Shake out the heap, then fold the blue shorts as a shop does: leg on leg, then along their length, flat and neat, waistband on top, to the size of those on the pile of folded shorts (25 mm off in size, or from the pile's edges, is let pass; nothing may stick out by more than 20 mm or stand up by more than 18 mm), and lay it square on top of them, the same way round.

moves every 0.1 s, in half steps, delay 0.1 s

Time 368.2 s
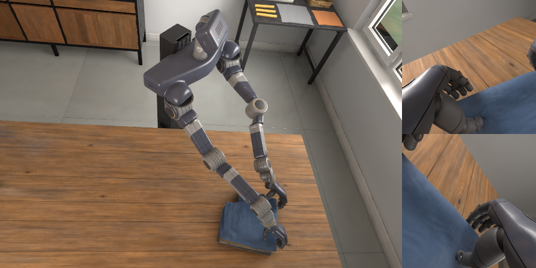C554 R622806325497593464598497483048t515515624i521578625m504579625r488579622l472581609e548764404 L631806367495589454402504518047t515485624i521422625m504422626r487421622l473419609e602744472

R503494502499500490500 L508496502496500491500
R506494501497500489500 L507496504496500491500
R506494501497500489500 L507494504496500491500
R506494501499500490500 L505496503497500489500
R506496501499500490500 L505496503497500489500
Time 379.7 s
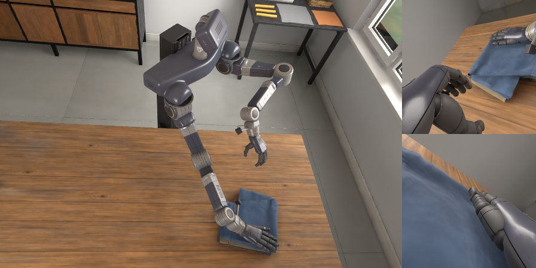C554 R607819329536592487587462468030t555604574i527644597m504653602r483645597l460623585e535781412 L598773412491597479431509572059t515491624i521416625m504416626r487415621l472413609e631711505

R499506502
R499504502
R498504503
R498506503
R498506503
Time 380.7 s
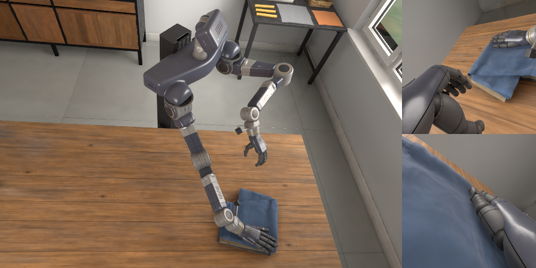C554 R606823329536592487587461468030t555604574i527644597m504654602r483645597l460623585e535782412 L598773412491597479431509572059t515491624i521416625m504416626r487415621l472413609e631711505

R499506502
R499506502
R499504502
R498506503i500499499
hold
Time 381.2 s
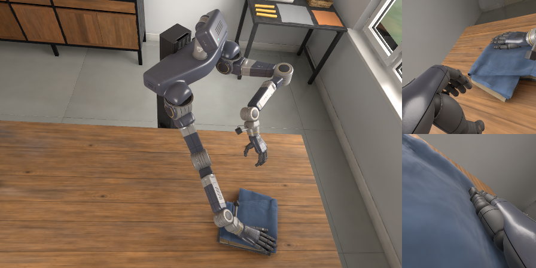C554 R606825329536592487587461468030t555604574i527644597m504654602r483645597l460623585e535781412 L598773412491597479431509572059t515491624i521416625m504416626r487415621l472413609e631711505

R498504503i499500499
Rt501500501i500500499
R499504502i500501496m500499501
Ri500500498
Rt501499500i500501495
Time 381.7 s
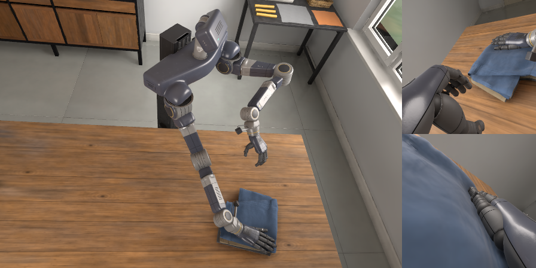C554 R606826330537592487586461468030t556604574i526644597m504654602r483645597l460623585e534782412 L598773412491597479431509572059t515491624i521416625m504416626r487415621l472413609e631712505

Rt500500501
hold
Ri501502499
Ri501502499
R499496502i500499504m500499501
R499492502i500499503
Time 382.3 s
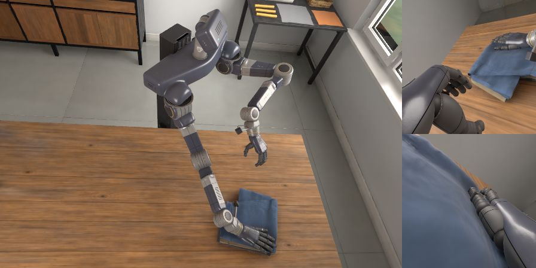C554 R606826329536592487587461468031t556604575i527646592m504654602r483645597l460623585e534781412 L598773412491597479431509572059t515491624i521416625m504416626r487415621l472413609e631712505

R501484503i500498504
R501478503i500498502m500499501
R499472502
R500468500m500501500
R500466500t500500499
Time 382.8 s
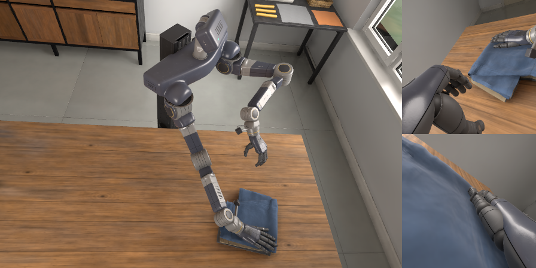C554 R606822329536592487587462468030t556604575i527643597m504653603r483645597l460623585e535782413 L598773412491597479431509572059t515491624i521416625m504416626r487415621l472413609e631712505

R502466501
R502468501
R499470502m500501499
R499474502m500501498
R502480501
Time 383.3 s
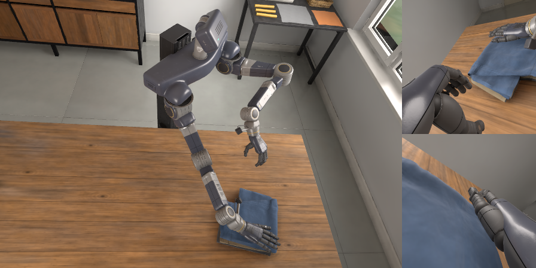C554 R606814329536592487587462468030t556604574i527643597m504654602r483645597l460623585e535781412 L598773412491597479431509572059t515491624i521416625m504416626r487415621l472413609e631711505

R501488503
R499494502m500501498
Rm500501498
Rm500502497
hold
R499498506m500503496
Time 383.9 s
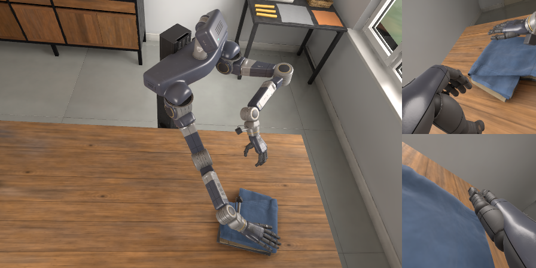C554 R607811329536592487587462468029t556604574i527643596m504651606r483645597l460623585e536781412 L598773412491597479431509572059t515491624i521416625m504416626r487415621l472413609e631711505

R500498512498498499500
R501500519498496499500
R502500524500494500500
R504502530500494500500
R504504533500494500500
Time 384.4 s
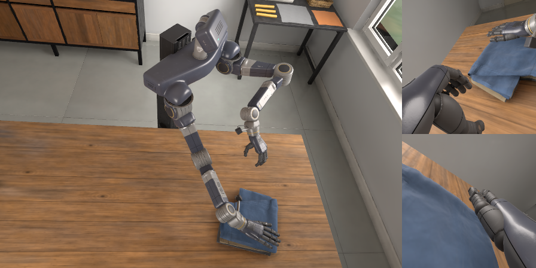C554 R607812332537592487587461471029t556604574i527643596m504651606r483645597l460623585e535782414 L598773412491597479431509572059t515491624i521416625m504416626r487415621l472413609e631711505

R503506534500492500500
R503508534501492498500
R502510533501494498500
R502510533500496500500
R504512533
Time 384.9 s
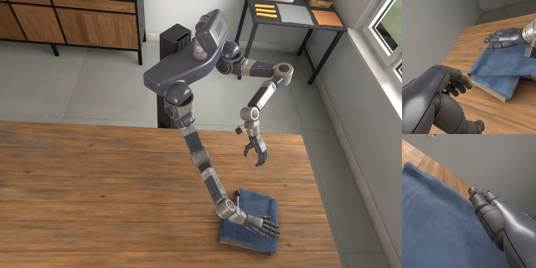C554 R608814341538592490589461476029t556604574i527643596m504651606r483645597l460623585e533786419 L598773412491597479431509572059t515491624i521416625m504416626r487415621l472413609e631711505

R504516533500498500500
R502520524
R501524514
R501526505
R501528503
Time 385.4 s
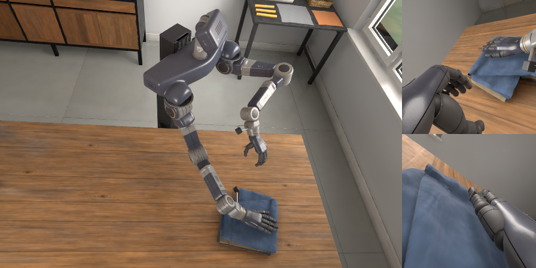C554 R609819348538592490589461478029t556603574i527643596m504651606r483645597l460623585e531789424 L598773412491597479431509572059t515491624i521416625m504416626r487415621l472413609e631711505

R499524502
R496518502m500503496
R497512501m500503495
R499506502m500504495
Ri500500501m500504494
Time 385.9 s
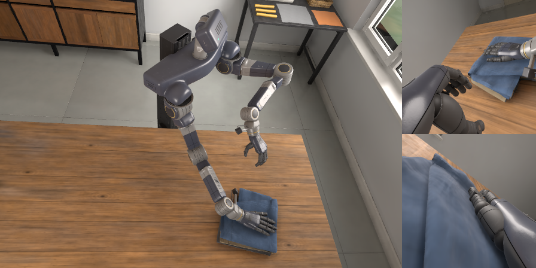C554 R609825348538592490589460478029t556604574i527644596m504652604r483645597l460623585e531789424 L598773412491597479431509572059t515491624i521416625m504416626r487415621l472413609e631712505

Rm500503495
R499496502m500503494
R499488502t499500501m500503494
R499478502i500499502m500503493
R501470503m500502497
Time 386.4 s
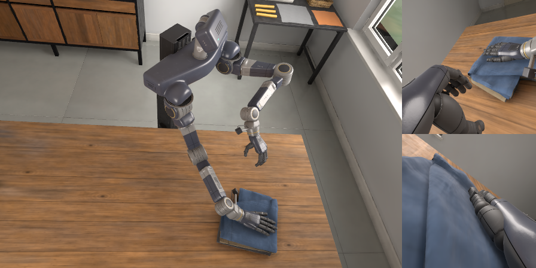C554 R609824348538592490589461478031t556604574i527644596m504654601r483645597l460623585e531789424 L598773412491597479431509572059t515491624i521416625m504416626r487415621l472413609e631712505

R500468504i500499500m501500500
R499468506t501500500m500497504
R499474509i500500499
R501480514500498500500i500499500
R503484523500496500500i500499500
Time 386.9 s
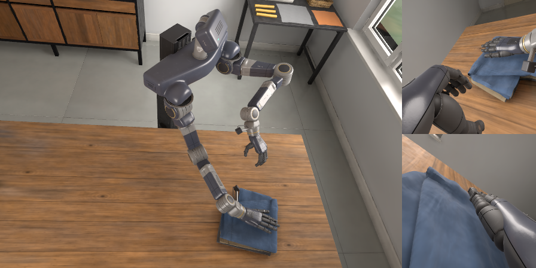C554 R609817349538592490589461478029t556603575i526641601m504654601r483645597l460623585e531789424 L598773412491597479431509572059t515491624i521416625m504416626r487415621l472413609e631712505

R506486534500494500500i500504495
R506490538500494500500
R505494540500494500500
R505500540500494500500
R505506540500494500500i500499500
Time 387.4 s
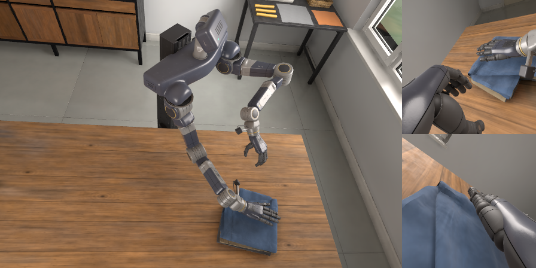C554 R611814357538592492590461482029t556604575i526641601m504653602r483645597l460623585e529791428 L598773412491597479431509572059t515491624i521416625m504416626r487415621l472413609e631711505

R505510535500494500500i501503496
R504514530500494500500
R501518522
R500522512
R500526504500498500500
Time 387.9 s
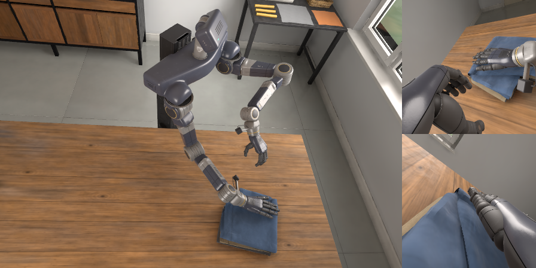C554 R612818365539592494591461486029t556604575i527641600m504653602r483645597l460623585e526793432 L598773412491597479431509572059t515491624i521416625m504416626r487415621l472413609e631712505

R499526502i500499500
R499524502i500502497
R499520502i500503496
R499514502i500505494
Ri500504494
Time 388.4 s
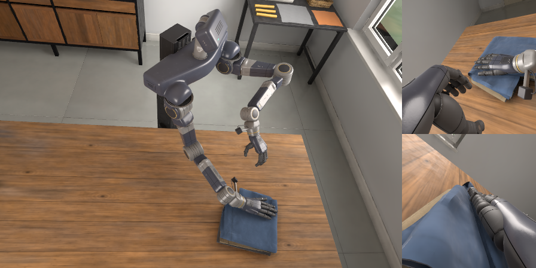C554 R612824366539592494591461487028t556604575i526640601m504653602r483645597l460623585e525794433 L598773412491597479431509572059t515491624i521416625m504416626r487415621l472413609e631712505

R499502502500500500500i500501497
Ri500501497
R497498501i501501496m501500501
R497492501r500499501
R499484502i501503493m501499501
